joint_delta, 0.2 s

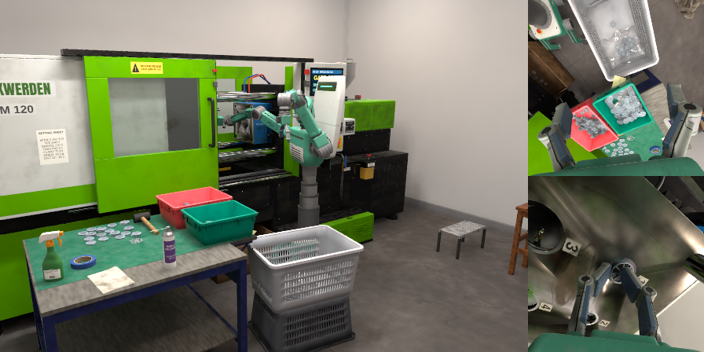R joints 132 32 -45 56 -64 80 140, 650 -697 1217, 93 36 8, -19 29 94, 17. L joints 153 -10 -64 89 28 -88 -62, 372 539 1225, 0 0 -100, 0 100 0, 116. Torso joints 257. Base. Camera 1054 2689 1548, -25 -94 -23, -97 25 0

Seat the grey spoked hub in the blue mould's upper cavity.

R504496502501503501500499 L500500500501500500500500 B500500500
